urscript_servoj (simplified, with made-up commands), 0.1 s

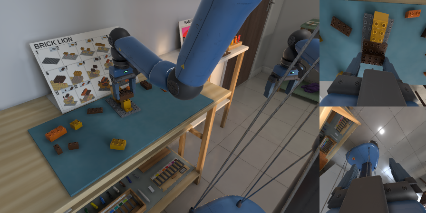R joints 12 -30 132 0 -102 0, 246 -251 92, 0 0 -100, -21 -98 0, 94. L joints 17 13 90 0 -104 -5, 497 345 90, 0 0 -100, 21 -98 0, 62. Torso joints 806. Camera -216 516 539, 74 -34 -58, -41 -91 2
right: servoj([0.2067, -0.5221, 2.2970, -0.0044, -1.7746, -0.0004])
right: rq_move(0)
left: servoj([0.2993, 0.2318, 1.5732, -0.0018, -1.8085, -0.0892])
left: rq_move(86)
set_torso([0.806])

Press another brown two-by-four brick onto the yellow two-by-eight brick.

left: servoj([0.3006, 0.2327, 1.5619, -0.0017, -1.7974, -0.0907])
left: rq_move(113)
